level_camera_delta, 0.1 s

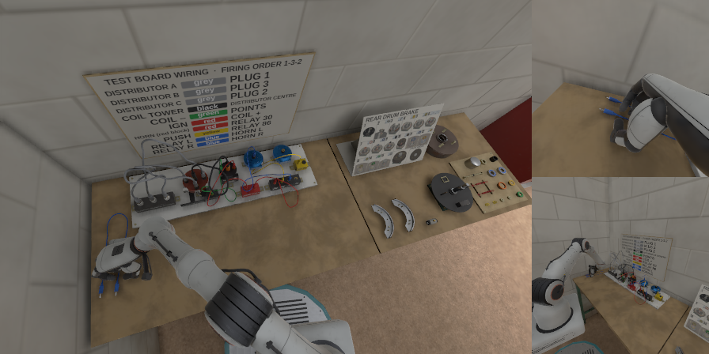R -413 973 47, -14 93 -35, -98 -17 -7, 8, tips 25 46 154, 25 87 157, 9 62 106, -14 57 94, -30 55 84. Base. Camera 989, 10 89 44, 99 -11 0

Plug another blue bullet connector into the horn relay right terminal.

R498501495500499498501t500499501i500500500m500500500r500500499l500500500 B500500500
